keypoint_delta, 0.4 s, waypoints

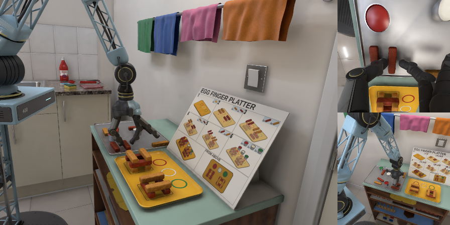R -155 382 916, 2 100 1, 89 -2 46, 25, tips 0 -26 176, 30 122 159, 0 23 178, -30 125 157. Camera 1277, 1 27 96, 100 -5 0

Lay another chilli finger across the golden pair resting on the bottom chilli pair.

R509500504503499502495500498t500500500i500502498m500500500r500500500
